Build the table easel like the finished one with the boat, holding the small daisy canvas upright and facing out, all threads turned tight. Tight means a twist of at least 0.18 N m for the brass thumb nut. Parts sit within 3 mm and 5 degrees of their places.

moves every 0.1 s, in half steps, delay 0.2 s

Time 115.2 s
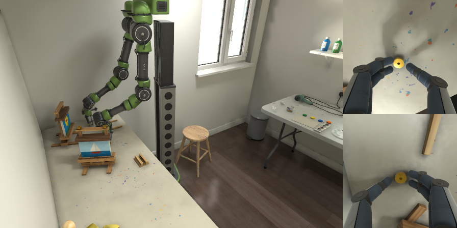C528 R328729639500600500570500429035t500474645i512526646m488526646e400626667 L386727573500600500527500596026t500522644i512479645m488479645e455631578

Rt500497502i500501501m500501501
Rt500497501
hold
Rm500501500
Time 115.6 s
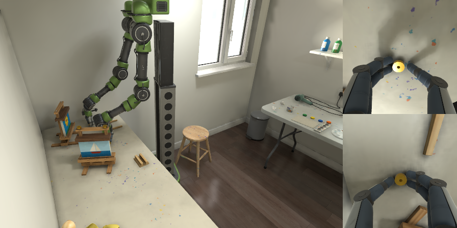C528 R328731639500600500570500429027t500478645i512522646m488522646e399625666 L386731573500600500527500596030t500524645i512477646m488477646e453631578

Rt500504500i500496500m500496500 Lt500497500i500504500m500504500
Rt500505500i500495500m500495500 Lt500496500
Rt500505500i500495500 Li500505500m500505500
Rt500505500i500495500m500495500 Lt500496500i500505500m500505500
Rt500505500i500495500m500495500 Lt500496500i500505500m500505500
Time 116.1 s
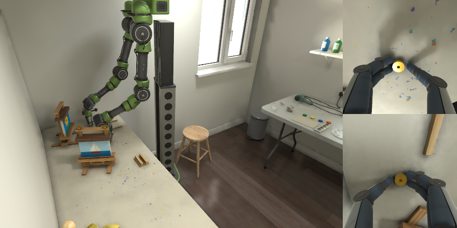C528 R328731639500600500570500429025t500479646i512521647m488521647e399625666 L386731573500600500527500596026t500522645i512479646m488479646e453631578

Rt500505500i500494500m500495500 Lt500496500i500505500m500505500
Rt500502499i500498499m500498499 Lt500501500i500505500m500501500
Rt500506497i500496498m500496498 Lt500499500i500501500
Rt500509496i500494497m500494497 Lt500496499i500502499m500504499
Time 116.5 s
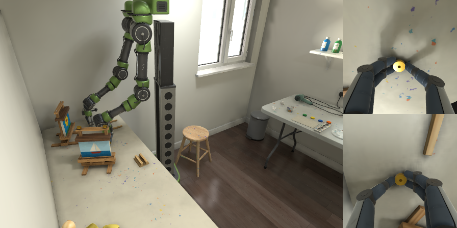C528 R328731639500600500570500429018t500482646i512517647m488517647e399625666 L387731573500600500527500596018t500519645i512484647m488483647e453631578

Rt500510496i500493497m500493497 Lt500491497i500504498m500506498
R500496500 L502496501t500490496i500506497m500508497
R500478500m500493498 L500478500
R500456500499502502500i500493498 L499454502i500507497
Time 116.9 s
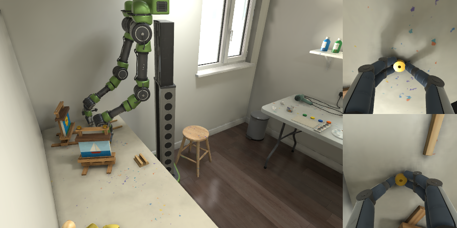C528 R328731639500600500570500429016t500483645i512516646m488516646e399625666 L387731573500600500527500596017t500518645i512485647m488483647e453631578

R503432502493510503500 L490430500500496500500t500492498i500507498
R505418503487518505500 L481416499500490500500
R505422503477532508500 L460408499500480500500
R506434502470544511500 L436404497500468500500
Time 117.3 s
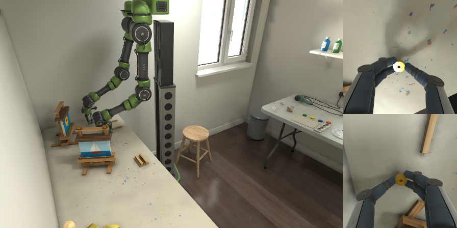C528 R328725638499600499569500427016t500484645i512516646m488516646e403627669 L386725573500600500526500596015t500517644i512485646m488484646e456631579

R506448502466554510500 L415404496500460500500
R504456501466556510500 L403408496500454500500
R506460499464558509500 L400410496500452500500
R507460500465558508500 L400408496502452501500
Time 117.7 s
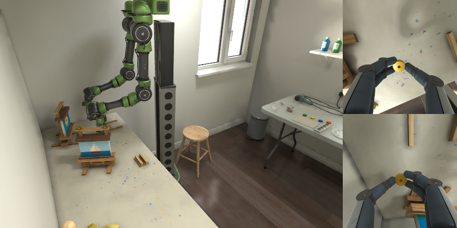C528 R329713639493599487553492416016t500484645i512516646m488516646e412630676 L378710573500600500513500599015t500517645i512485646m488484646e455631578

R508460499465558508500 L403408496502452501500
R507458497467558506500 L403408496502452501500
R505456496466558503500 L400408496500452500500
R503456495467560501500 L400408496500452500500
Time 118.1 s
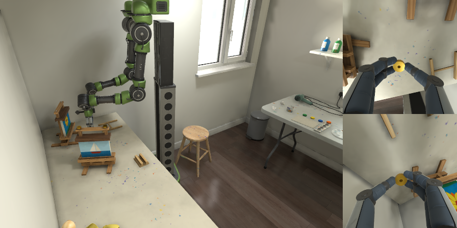C528 R329705638478592469518472405016t500484645i512516646m488516646e418631681 L358692572500600500480500598015t500517645i512485646m488484646e445630576

R502454494467560499500 L400408496500450500500
R502454494468560497500 L401408494499450502500
R500452493468558497500 L401408494499452502500
R500452490469560495500 L403408496499452502500
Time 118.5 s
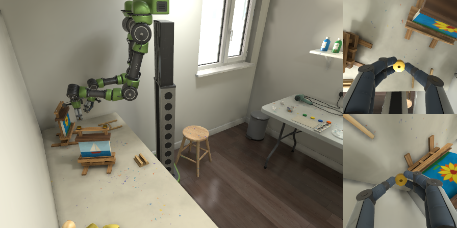C528 R329697637463585462484454413016t500484645i512516646m488516646e423631683 L340676571501600500452500588015t500517645i512485646m488484646e432628573

R498450489470560494500 L402408497500452500500
R496450488470560491500 L403410496500452500500
R493448485471560489500 L407420496502456501500
R491446484469560488500m500492497 L419436497500460503500
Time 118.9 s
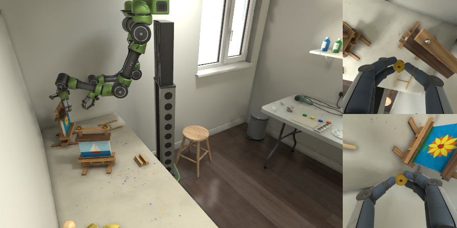C528 R329690635452579462457441432016t500484645i512516646m488516646e425631684 L324662570500600500431500572015t500517645i512485646m488484646e417622572

R489444480470558487500 L445472498499472502500
R488444479471558485500 L468504500499482502500
R483442476474558482500 L488518499
R481442475473560479500 L498510499
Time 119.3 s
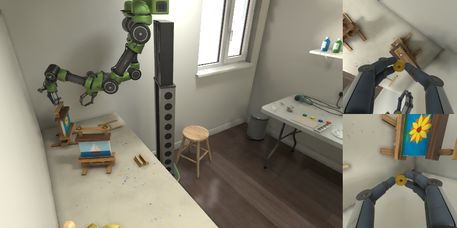C528 R327679632443576468431435469016t500484645i512516646m488516646e424631684 L306648569500600501413500550015t500517645i512485646m488484646e405615572

R476440471474558477500
R473440469477558474500
R466440464479556471500
R463440462479556468500
